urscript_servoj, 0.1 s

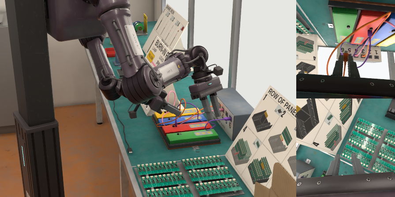R joints 1 37 -36 107 47 -100 69, 413 -320 183, 10 -42 -90, -97 -23 0, 28. L joints 26 2 -109 76 62 -53 -141, 376 -142 132, 80 -23 -56, 28 96 1, 11. Torso joints 885. Base. Camera -511 -1534 917, 44 80 -41, 87 -49 -1
servoj([0.0227, 0.6480, -0.6252, 1.8753, 0.8117, -1.7382, 1.1965]) # right
rq_move(191) # right
servoj([0.4507, 0.0304, -1.9030, 1.3246, 1.0757, -0.9211, -2.4623]) # left
rq_move(229) # left
set_torso([0.885])
set_base([0.000, 0.000, 0.0000])

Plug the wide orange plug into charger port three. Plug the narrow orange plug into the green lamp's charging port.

servoj([0.0349, 0.6621, -0.6419, 1.8611, 0.8408, -1.7663, 1.2496]) # right
servoj([0.4094, 0.0018, -1.8750, 1.1821, 0.9662, -0.8328, -2.3470]) # left
rq_move(255) # left
set_base([0.000, 0.000, 0.0001])
